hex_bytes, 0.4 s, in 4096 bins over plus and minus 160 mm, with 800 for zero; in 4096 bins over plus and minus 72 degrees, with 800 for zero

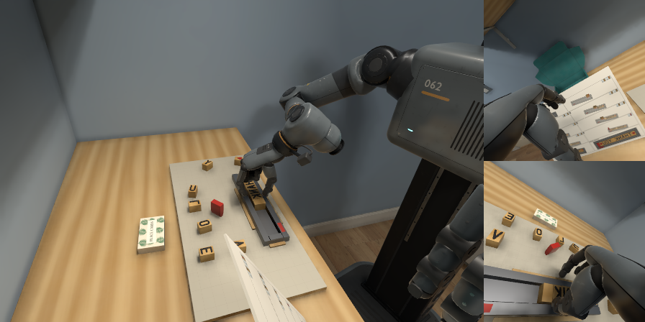R 52 449 573, 0 100 1, -99 0 14, 22, tips 16 19 124, 26 72 125, 6 44 66, -13 42 59. L 191 169 139, 0 100 0, 86 0 51, 96, tips 17 13 122, 29 -106 123, 6 -107 125, -18 -107 121. Base. Camera 509, 2 53 85, 100 -4 0

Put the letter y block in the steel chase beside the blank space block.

67C9E67C7825788B40C5D7FF80E80080580E8008007FA8378057FB839800800800800800800000800800800800800800800800800800800800800800800
